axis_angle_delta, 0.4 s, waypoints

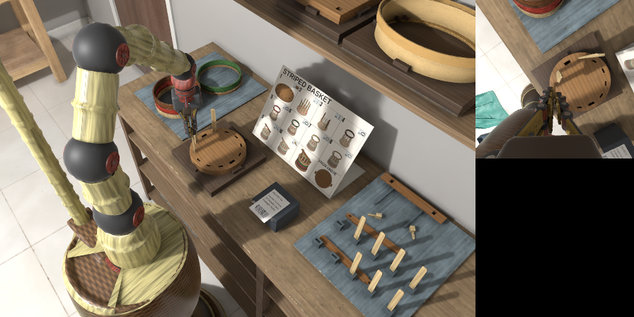R 434 197 173, -1 2 -100, 81 -59 -1, 4. Base. Camera -149 -652 1223, 44 47 -77, 70 -71 -3

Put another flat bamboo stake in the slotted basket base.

position: 0.0 0.0 0.0; rotation: -0.65 0.76 0.01 0.6; gripper: 2.0
